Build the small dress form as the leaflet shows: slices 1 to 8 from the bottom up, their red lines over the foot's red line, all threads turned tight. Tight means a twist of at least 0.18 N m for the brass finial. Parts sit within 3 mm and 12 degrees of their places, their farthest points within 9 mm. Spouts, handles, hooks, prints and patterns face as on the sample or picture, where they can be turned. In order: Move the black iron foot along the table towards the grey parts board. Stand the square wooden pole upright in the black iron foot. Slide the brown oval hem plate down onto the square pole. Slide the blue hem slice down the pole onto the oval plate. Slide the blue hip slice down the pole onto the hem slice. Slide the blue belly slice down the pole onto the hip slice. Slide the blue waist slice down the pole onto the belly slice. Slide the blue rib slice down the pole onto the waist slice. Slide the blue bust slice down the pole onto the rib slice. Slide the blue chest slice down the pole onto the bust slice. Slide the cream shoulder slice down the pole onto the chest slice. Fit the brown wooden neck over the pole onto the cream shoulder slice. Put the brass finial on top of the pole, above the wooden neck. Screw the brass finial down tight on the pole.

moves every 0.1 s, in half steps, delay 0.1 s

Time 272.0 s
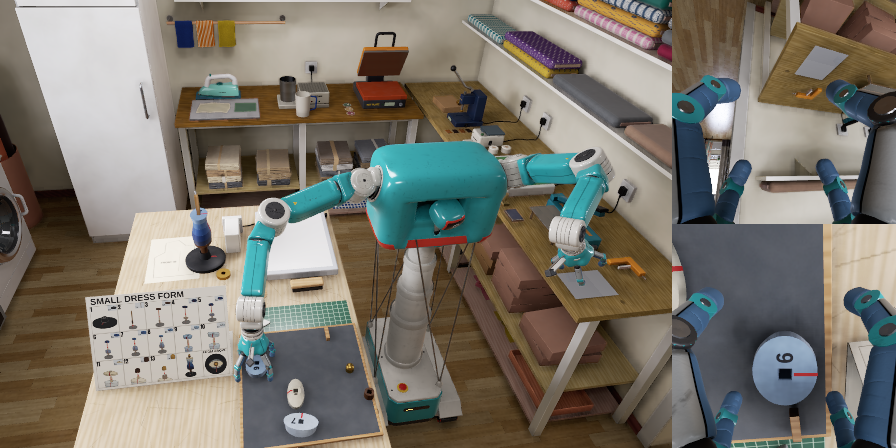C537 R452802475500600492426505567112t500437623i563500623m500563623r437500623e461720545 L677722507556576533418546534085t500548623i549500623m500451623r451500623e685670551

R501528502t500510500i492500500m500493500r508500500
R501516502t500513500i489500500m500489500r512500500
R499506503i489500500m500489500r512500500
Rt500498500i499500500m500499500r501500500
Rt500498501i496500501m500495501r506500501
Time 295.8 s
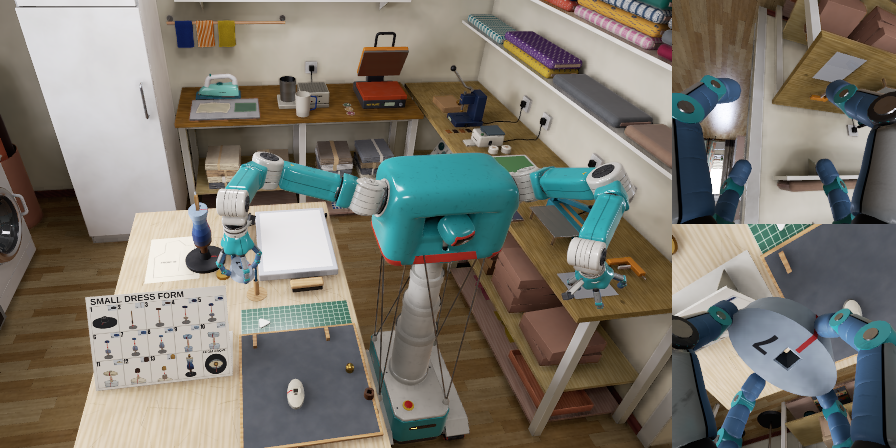C537 R439726504500600501538500408085t500449623i538500623m500547623r469500622e454692574 L680722485556576533418546534085t500548623i549500623m500451623r451500623e689670530

R439470588501540502500t500508500i497498499m498488499e511488557
R455476567501530502500i497498499m498489499r498500500e514476542
R471482541500518500500i497498499m498488499e512478525
R488490517500508500500t500509500i496498500m498487499r501500500e505490511
R496496504t500510500i495498499m498486499r502500500
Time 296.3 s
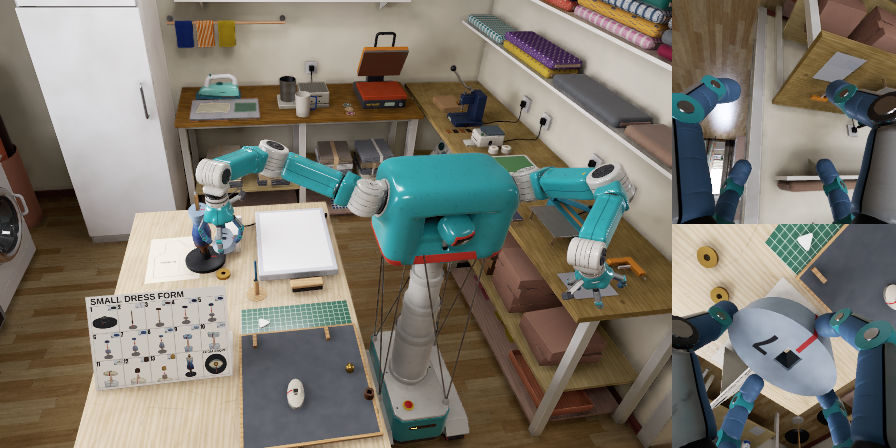C537 R427720522500600500511500401085t500449623i539500623m500547623r467500622e457689584 L680722485556576533418546534085t500548623i549500623m500451623r451500623e688670530

Ri494498499m497485498r503500499
Ri494498499m497486499r502500500
Rt500509500i496498500m497486499r501500500
Ri497498500m497487499r499500501
R500498500t500508500i497498500m497488499r498500501
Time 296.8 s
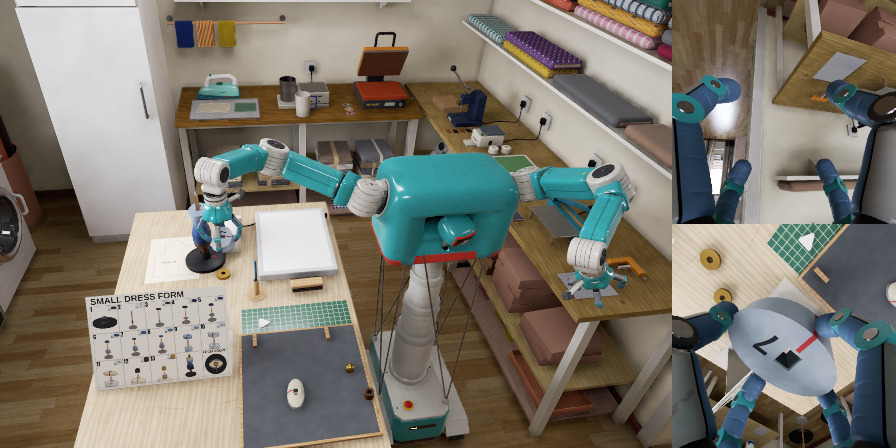C537 R426720522500600501511501401085t500449623i539500623m500547623r469500622e457689584 L680722485556576533418546534085t500548623i549500623m500451623r451500623e689670530

R502498499t500507500i498498499m498489499r497500500
Ri498498499m498489499
Ri498498499m498489499r498500500
Rt500508500i496498500m498488499r501500500
Rt500510500i493498499m498485498r503500499
